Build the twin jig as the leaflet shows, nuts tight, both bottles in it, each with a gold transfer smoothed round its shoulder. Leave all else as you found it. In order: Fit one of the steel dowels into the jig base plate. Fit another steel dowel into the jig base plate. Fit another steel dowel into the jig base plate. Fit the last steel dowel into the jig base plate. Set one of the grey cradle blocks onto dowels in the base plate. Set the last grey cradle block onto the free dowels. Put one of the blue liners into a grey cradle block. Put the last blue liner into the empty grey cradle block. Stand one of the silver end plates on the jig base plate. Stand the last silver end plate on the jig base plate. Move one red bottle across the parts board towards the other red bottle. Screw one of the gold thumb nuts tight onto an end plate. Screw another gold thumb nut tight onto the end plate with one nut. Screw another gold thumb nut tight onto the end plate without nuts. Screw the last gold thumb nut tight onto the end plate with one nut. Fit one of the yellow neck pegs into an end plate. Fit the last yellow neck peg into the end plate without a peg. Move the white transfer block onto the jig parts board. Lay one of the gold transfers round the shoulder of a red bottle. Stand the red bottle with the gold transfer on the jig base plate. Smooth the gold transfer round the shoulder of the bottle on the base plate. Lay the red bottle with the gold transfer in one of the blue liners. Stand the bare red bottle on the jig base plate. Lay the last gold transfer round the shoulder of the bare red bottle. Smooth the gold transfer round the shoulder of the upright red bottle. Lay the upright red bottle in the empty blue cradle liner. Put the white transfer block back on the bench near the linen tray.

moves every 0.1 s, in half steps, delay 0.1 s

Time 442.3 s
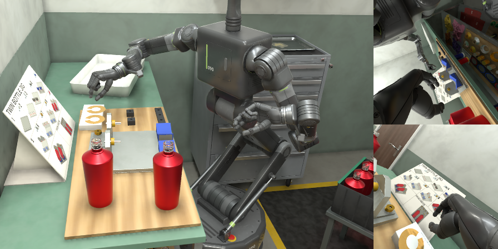C527 R414656604457582462439442446007t515531624i515562625m506544574r490540566l479539560e450637715 L554648531414534463539500408040t515481624i524425626m507426625r490460566l479461559e627679575

B506528472
B509539461
B512549452
B514557444
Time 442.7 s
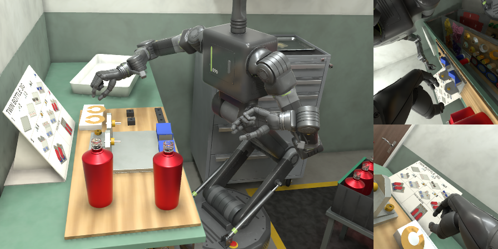C527 R419656605453582467433442453007t515531624i515562625m506544574r490540566l479539560e466638711 L550648517410534473529500404040t515481624i524425626m507426625r490460566l479461559e626679553

B515560440
B516561438
B516561438
B515559440
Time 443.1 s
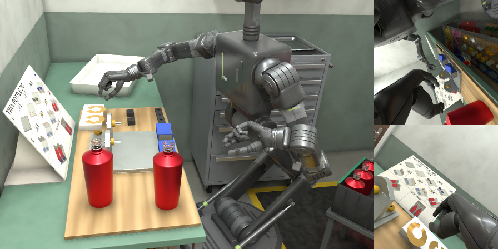C527 R426656606447582476426442466007t515531624i515562625m506544574r490540566l479539560e492637701 L538648494406534490511500401040t515481624i524425626m507426625r490460566l479461559e620679516

B513552447
B511544455
B508535465
B505524476
